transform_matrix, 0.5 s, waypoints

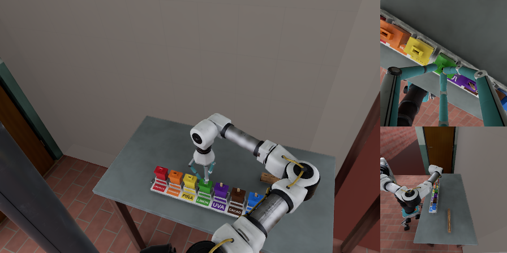R 497 -231 130, 0 3 -100, -39 -92 -3, 9, tips 0 -22 200, 5 3 199, -5 3 199. Base. Camera -189 -214 1131, 71 2 -70, -6 -99 -8
matrix: 0.919 -0.395 0.000 0.497 -0.395 -0.918 0.034 -0.231 -0.013 -0.031 -0.999 0.130; gripper: 0.009; thumb: 0.000 -0.022 0.200; index: 0.005 0.003 0.199; middle: -0.005 0.003 0.199
base: 0.000 0.000 0.000

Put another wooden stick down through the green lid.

matrix: 0.919 -0.395 -0.002 0.497 -0.394 -0.918 0.034 -0.244 -0.015 -0.031 -0.999 0.158; gripper: 0.014; thumb: 0.000 -0.025 0.200; index: 0.007 0.004 0.199; middle: -0.007 0.004 0.199
